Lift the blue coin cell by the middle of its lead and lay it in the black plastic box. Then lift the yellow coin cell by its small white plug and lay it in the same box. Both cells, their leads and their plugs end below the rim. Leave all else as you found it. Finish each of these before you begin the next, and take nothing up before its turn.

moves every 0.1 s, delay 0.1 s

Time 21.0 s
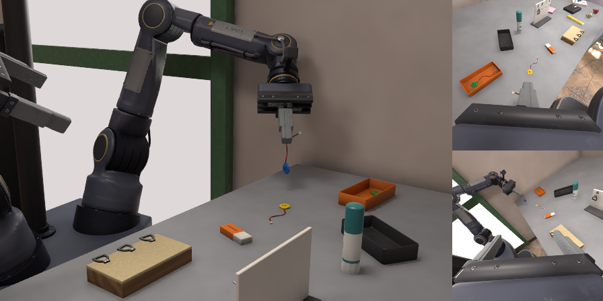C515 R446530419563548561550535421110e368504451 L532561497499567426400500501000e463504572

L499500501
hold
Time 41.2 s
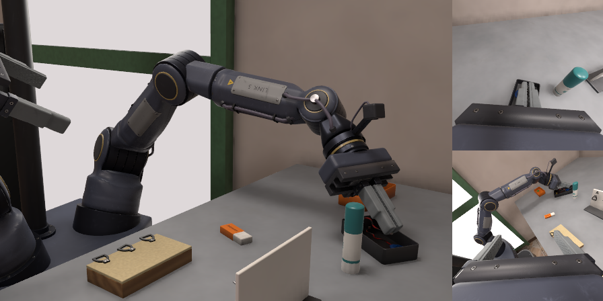C515 R446530419563548561550535421110e368505451 L564578424535562430411500455003e479532510

L501507500
hold
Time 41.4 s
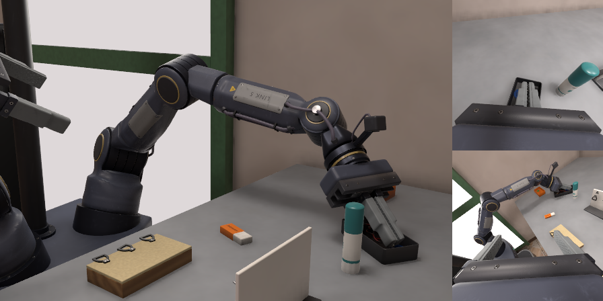C515 R445530419563548561550535421110e368505451 L564582423535562430411500455003e480534509

L499501501
hold
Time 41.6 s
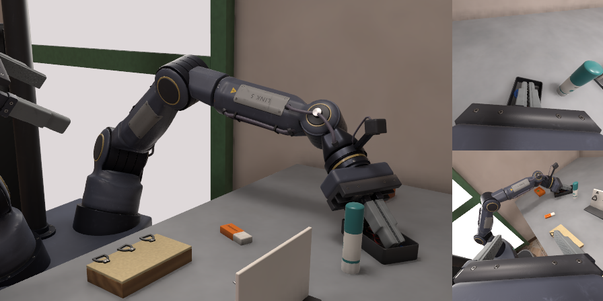C515 R445530419563547561550535421110e368505451 L564582423535562430411500455003e480534509

hold
hold
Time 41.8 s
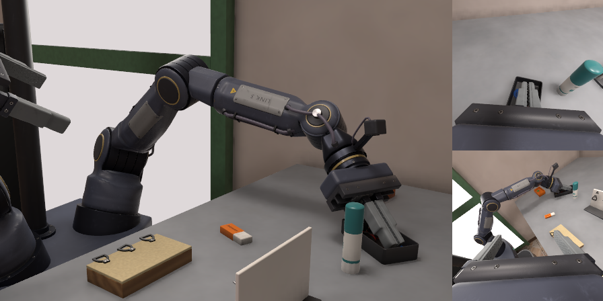C515 R445530419563547561550535421110e368505451 L564582423535562430411500455003e480534509

hold
L500498501500500500510
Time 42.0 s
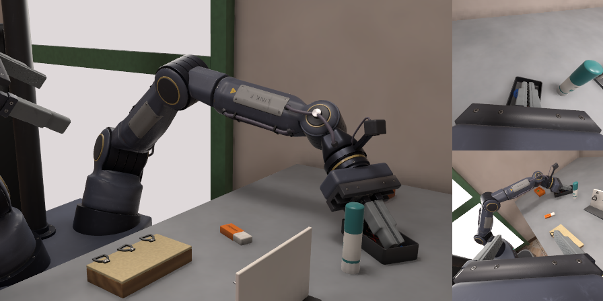C515 R445530419563547561550535421110e368505451 L564582423535562430411500455003e480534509

L500499501500500500507
hold
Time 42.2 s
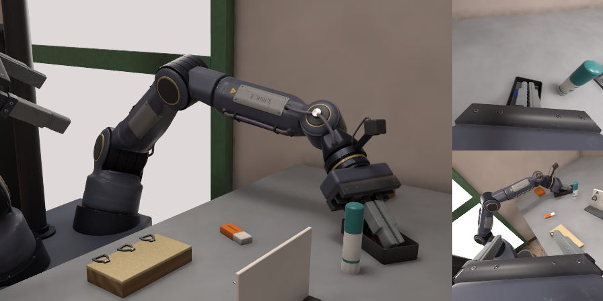C515 R445530419563547561550535421110e368505451 L564582423535562430411500455003e480534509

hold
hold
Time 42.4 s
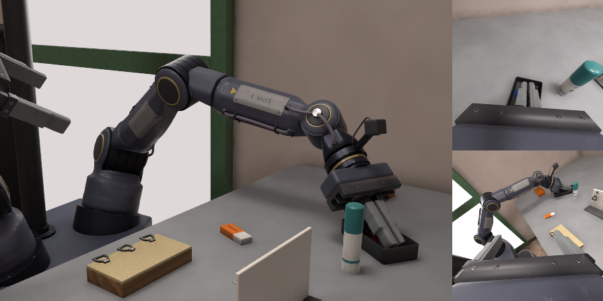C515 R445530419563547561550535421110e368505451 L564582423535562430411500455010e480534509

hold
L499498502
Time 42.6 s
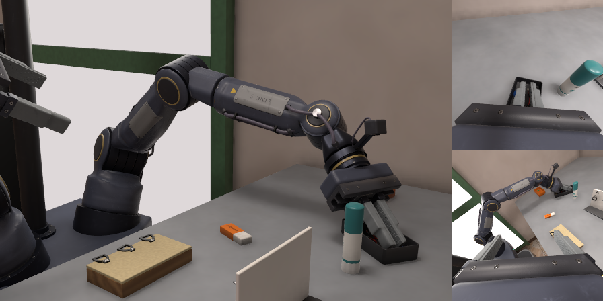C515 R445530419563547561550535421110e368505451 L564582423535562430411500455010e480534509

L499495502
L499490502500500500540
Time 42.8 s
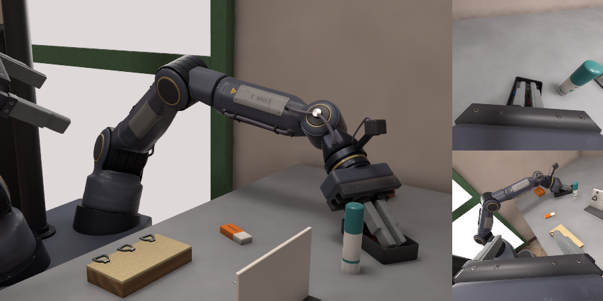C515 R446530419563547561550535421110e368505451 L564582423535562430411500455010e480534509

L497480505500500500540
L495470511500500500540
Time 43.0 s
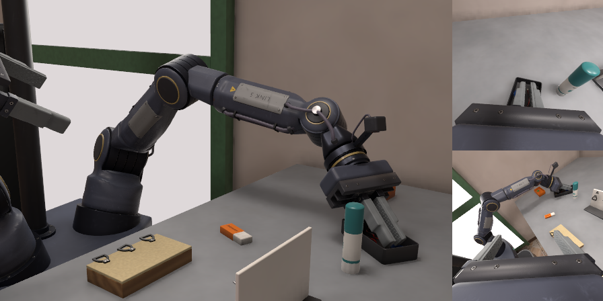C515 R446530419563547561550536421110e368505451 L564580423535562430411500455011e479532510

L491462520500500500540
L487460527500500500540
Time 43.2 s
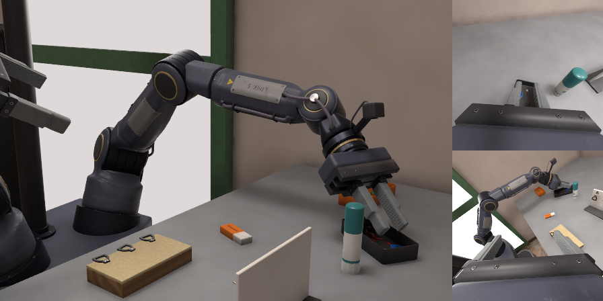C515 R445530419563547561550535421110e368505451 L563575425535562430411500455032e478530511

L485465528500500500533
L487473526
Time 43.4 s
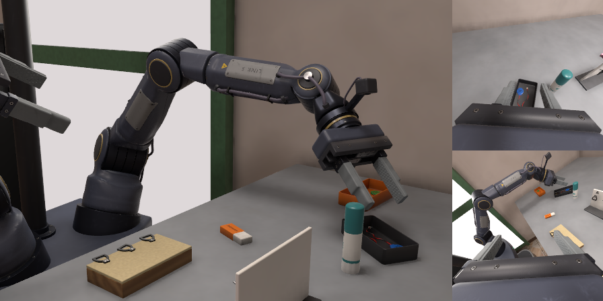C515 R445530419563547561550535421110e368505451 L560566430535562430411500455061e475524515

L491485518
L495492510
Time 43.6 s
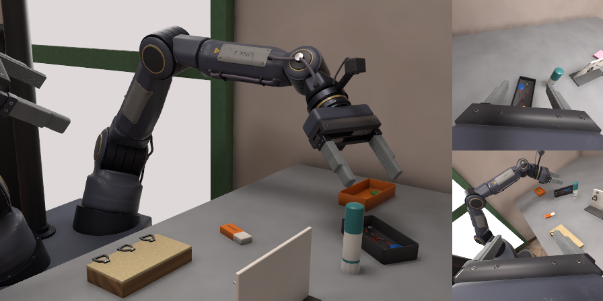C515 R445530419563547561550535421110e368505451 L558560436535562430411500455080e471519520

L498496505
hold
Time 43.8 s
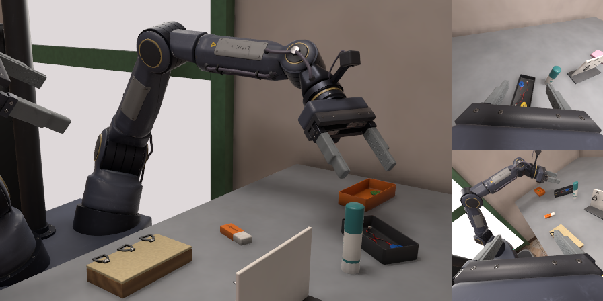C515 R445530419563547561550536421110e368505451 L556558438535562430411500455080e470517522

hold
hold
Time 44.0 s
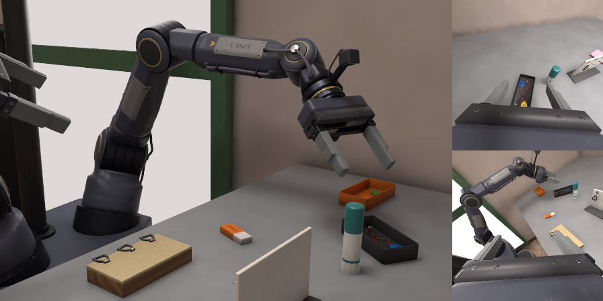C515 R446530419563548561550535421110e368505451 L556558438535562430411500455080e469517522

hold
hold
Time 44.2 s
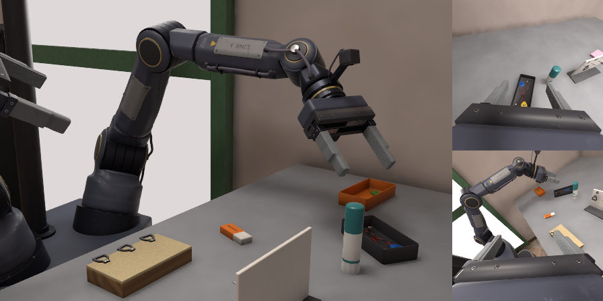C515 R446530419563548561550535421110e368505451 L556558438535562430411500455080e470517522

hold
hold
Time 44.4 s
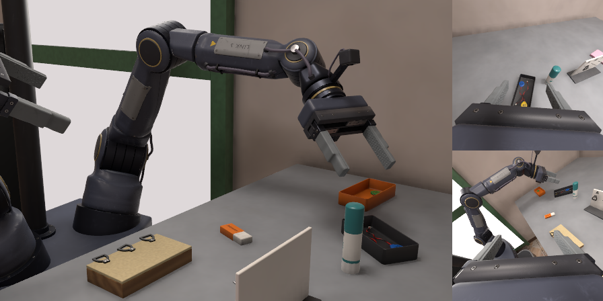C515 R446530419563548561550535421110e368505451 L556558438535562430411500455080e470517522

hold
hold
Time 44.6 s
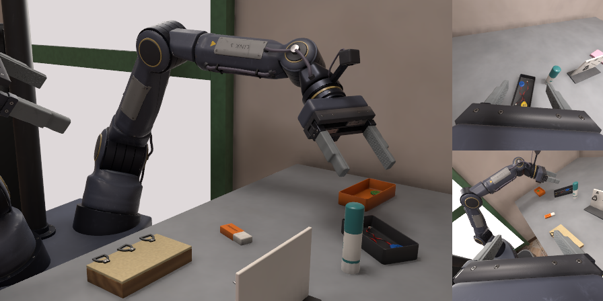C515 R446530419563548561550535421110e368505451 L556558438535562430411500455080e470517522

done
